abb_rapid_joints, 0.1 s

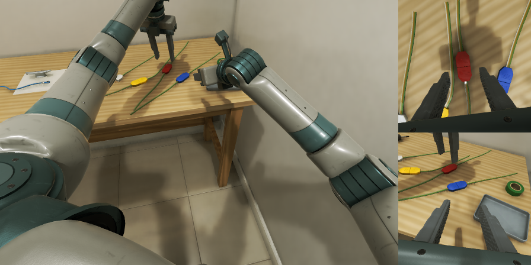R joints 65 -11 -66 83 34 -62 28, 650 359 117, 47 68 -56, 82 -57 0, 54. L joints 67 45 -31 56 48 -103 12, 731 607 72, 16 5 -98, 33 -94 0, 56. Torso joints 602. Camera 121 46 524, 55 35 -76, 54 -84 0
T_ROB_R: MoveAbsJ [64.6,-10.7,-66.0,82.6,34.4,-61.5,27.6], vmax, fine, tool0;
T_ROB_R: g_MoveTo 54.2;
T_ROB_L: MoveAbsJ [67.0,45.2,-30.6,56.1,47.8,-102.8,12.5], vmax, fine, tool0;
T_ROB_L: g_MoveTo 55.6;
Set_torso [602.2];

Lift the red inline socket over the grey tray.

T_ROB_L: MoveAbsJ [68.2,42.4,-31.8,46.8,45.8,-96.8,7.9], vmax, fine, tool0;
T_ROB_L: g_MoveTo 47.8;
